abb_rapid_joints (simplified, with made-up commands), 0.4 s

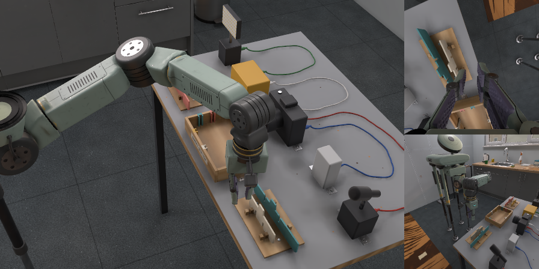R joints -21 108 82 84 72 100 35, 729 -218 141, -1 0 -100, -98 20 1, 20. Torso joints 583. Camera 453 -882 1029, 19 69 -70, 97 -25 2
MoveAbsJ [-21.1,107.7,81.6,84.1,72.4,100.1,35.4], v10, fine, tool0;
g_MoveTo 20.4;
Set_torso [582.8];

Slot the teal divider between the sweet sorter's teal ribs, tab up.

MoveAbsJ [-14.7,105.4,87.9,66.6,76.5,98.3,29.9], v300, fine, tool0;
